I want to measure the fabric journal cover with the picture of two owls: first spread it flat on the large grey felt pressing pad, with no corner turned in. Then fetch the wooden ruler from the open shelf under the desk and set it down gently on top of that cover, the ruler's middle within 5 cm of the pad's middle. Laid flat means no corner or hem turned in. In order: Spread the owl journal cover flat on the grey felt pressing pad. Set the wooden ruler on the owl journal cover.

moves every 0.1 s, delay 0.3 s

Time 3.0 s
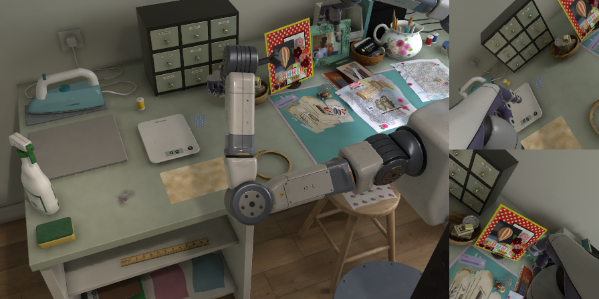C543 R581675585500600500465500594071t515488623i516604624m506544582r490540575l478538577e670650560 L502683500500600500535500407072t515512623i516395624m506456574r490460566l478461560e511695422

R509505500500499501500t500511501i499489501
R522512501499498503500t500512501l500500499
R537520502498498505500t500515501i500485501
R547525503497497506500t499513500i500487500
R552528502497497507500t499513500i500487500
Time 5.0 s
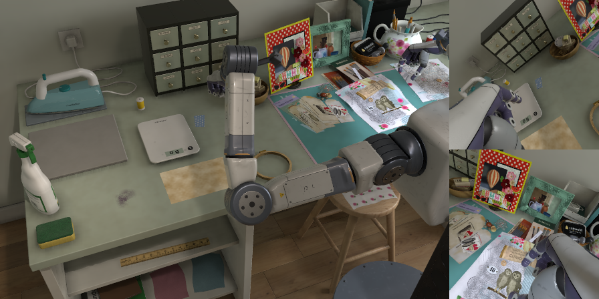C543 R658717587468593480447500585026t515518624i515575625m506544574r490540566l478539560e760687546 L502683500500600500535500407072t515512623i516395624m506456574r490460566l478461560e511695422

R519511501498499502500
R508505501
hold
R500500500
hold
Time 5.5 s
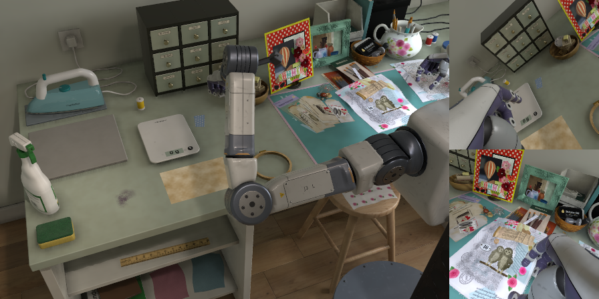C543 R674726587463589475444500583026t515518624i515575625m506544574r490540566l478539560e771688529 L502683500500600500535500407072t515512623i516395624m506456574r490460566l478461560e511695422

hold
L500501500
L500504501500499498500
L500509502500498496500
L501513504500497493500e500512504
L502518506501497491500e500517507
L503521509501496490500e500520510
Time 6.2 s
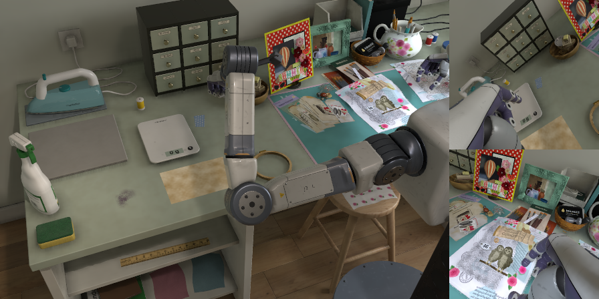C543 R674726588463590475444500583026t515518624i515575625m506544574r490540566l478539560e771688529 L502684500501600500536500407072t515512623i516395624m506456574r490460566l478461560e511696422

L505526512500496488500e501522510
L508528516500496486500e502525513
L513531520499496484500e502527518
L518532525499496483500e503529523
L524531530498497483500e504531528
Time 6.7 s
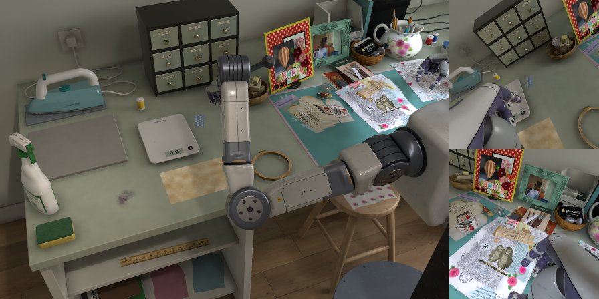C543 R674726588463590475444500583026t515518624i515575625m506544574r490540566l478539560e771689529 L503693504516599501541495409072t515512623i516395624m506456574r490460566l478461560e511704425

L530530535498499483500e505530534
L538528540497501483500e506528540
L546525545496502483500e508525546
L554519547495503485500e509521551
L563514548494504487500e512517556
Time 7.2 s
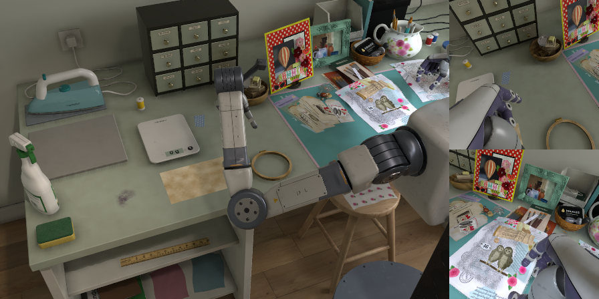C543 R674726587463590475444500583026t515518624i515575625m506544574r490540566l478539560e771688529 L514708516543590500542481411072t515512623i516395624m506456574r490460566l478461560e513718437

L570509548493506489500
L577503546492507492500
L582498542492508496500e519497565
L587494536492509499500e521489565
L589492529493509503500e524483563
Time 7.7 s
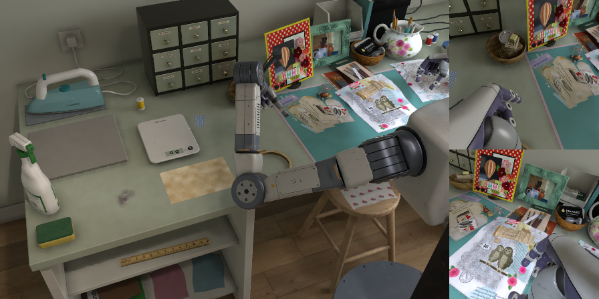C543 R674726588463590475444500583026t515518624i515575625m506544574r490540566l478539560e771688529 L543716539563577489530463412072t515512623i516395624m506456574r490460566l478461560e518728463

L589491521493509506500e528477562
L588491514494508510500e532472560
L584494506496507513500e533466554
L578497500498506516500e535462549
L571500495500505518500e535457543
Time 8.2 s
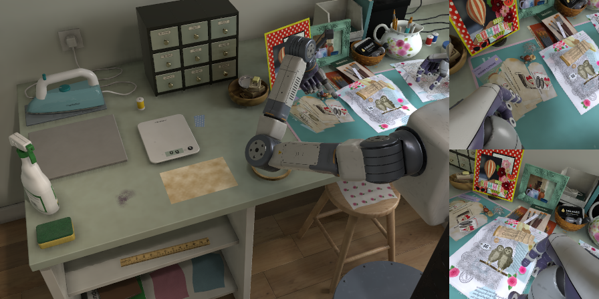C543 R674726588463590475444500583026t515518624i515575625m506544574r490540566l478539560e771688529 L590713555558575467516450415072t515512623i516395624m506456574r490460566l478461560e533718501

L563504492501503519500e538457538
L554507490503501520500e537457531
L545510489505500521500e538458526
L537511489506500521500e537458521
L529513491507499520500e538460516
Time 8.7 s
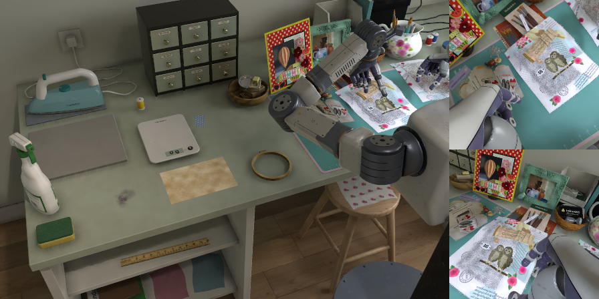C543 R674726588463590475444500583026t515518624i515575625m506544574r490540566l478539560e771688529 L622713554533586461523453415072t515512623i516395624m506456574r490460566l478461560e547702519

L522512493508499519500e533463511
L515513495509499517500e533470508
L510511496509498515500e529473505
L506509498509498514500e525476503
L503508499508498512500e522478501
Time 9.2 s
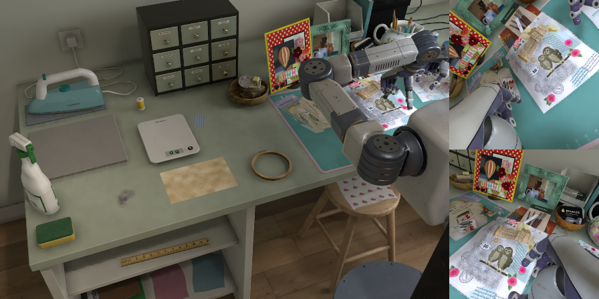C543 R674726588463590475444500583026t515518624i515575625m506544574r490540566l478539560e771689529 L638720550501596471537472411072t515512623i516395624m506456574r490460566l478461560e566682529

L502506500507499510500e518482500
L501505500505499507500e514488500
L500503500504500505500e510493500
hold
L500500500501500501500
